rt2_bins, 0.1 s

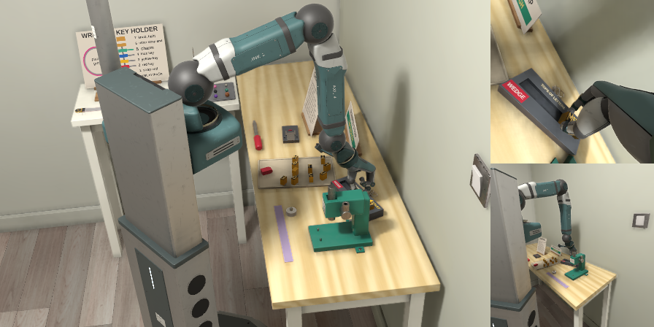R 473 -223 57, -13 -10 -99, 95 -31 -9, 8, tips 15 31 124, 16 64 125, 6 44 69. Base. Camera -763 -1200 1275, 52 64 -57, 74 -67 -7

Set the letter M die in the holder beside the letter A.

0 128 127 127 129 128 127 255 128 128 128 128 128 128 128 128 128 128 128 128
